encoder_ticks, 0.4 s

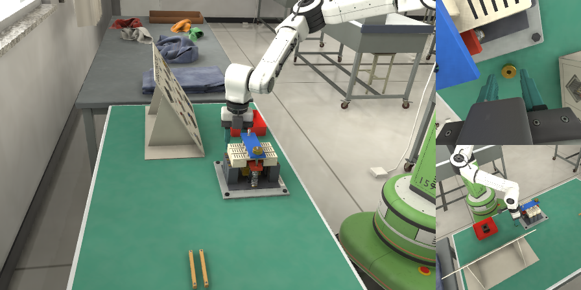R joints 66 74 -115 90 72 -65 -30, 810 -238 47, 0 0 -100, 88 -48 0, 38. Torso joints 537. Base. Camera 1410 636 639, -46 -74 -49, -86 50 4
2794,2887,734,3067,2870,1303,1707,38,537,0,0,2048

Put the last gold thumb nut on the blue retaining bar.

2779,2852,723,3017,2852,1326,1691,38,537,0,0,2048
